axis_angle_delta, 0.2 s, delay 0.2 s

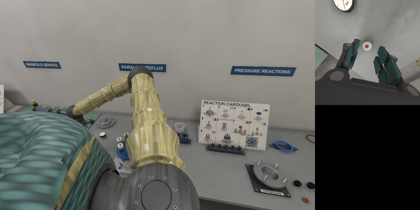R 643 287 78, -1 -1 -100, -94 -35 2, 48. Base. Camera -48 -234 789, 84 4 -54, 3 -100 -4

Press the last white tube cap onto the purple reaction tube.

position: 0.2 0.1 -0.2; rotation: 0.56 -0.83 0.02 0.7
base: 0.0 0.0 0.0
